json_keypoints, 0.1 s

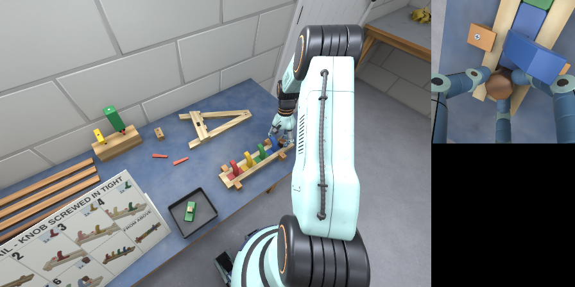R 321 -350 46, -30 5 -95, 95 -12 -30, 29, tips 0 -25 146, 17 10 144, -20 12 145. Base. Camera 34 173 760, 50 -30 -82, -51 -86 0
{"arm": {"points": [356.1, -355.3, 160.8, 297.6, -346.7, 53.6, 343.8, -352.8, 39.0], "thumb": [0.0, -24.8, 145.5], "index": [16.9, 9.6, 143.6], "middle": [-19.7, 12.0, 145.1]}, "base": [0.0, 0.0, 0.000]}

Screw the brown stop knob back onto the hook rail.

{"arm": {"points": [356.1, -362.3, 160.5, 306.3, -344.4, 51.5, 336.9, -354.6, 41.1], "thumb": [0.0, -17.7, 142.8], "index": [11.6, 7.3, 141.6], "middle": [-10.7, 6.0, 141.1]}, "base": [-0.2, -0.1, 0.000]}
